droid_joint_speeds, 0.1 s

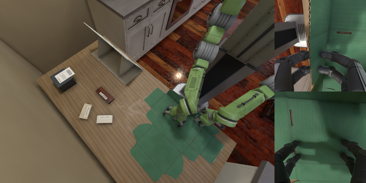R joints -21 -8 45 50 33 -104 -39, 467 -52 817, 1 0 -100, -4 100 0, 100, tips 18 -58 147, 18 58 146, -18 58 147, -18 -59 147. L joints -17 -27 48 71 52 -122 -120, 353 66 837, -15 -14 -98, 99 -3 -15, 4, tips 18 6 131, 18 -14 131, -18 -16 132, -18 3 130. Torso joints 814. Base. Camera 767 -116 1625, -31 -27 -91, -69 73 2

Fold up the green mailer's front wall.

[0.00, -0.01, 0.00, 0.01, 0.00, 0.00, 0.00, 0.33, 0.000, 0.000, 0.000, 0.000, 0.000, 0.000, 0.000, 0.000, 0.000, 0.000, 0.000, 0.000, 0.00, -0.01, 0.00, 0.01, 0.00, 0.00, 0.00, 1.00, 0.000, -0.060, -0.061, 0.000, 0.076, -0.093, 0.000, 0.083, -0.092, 0.000, -0.075, -0.090, 0.000, 0.000, 0.000, 0.00]
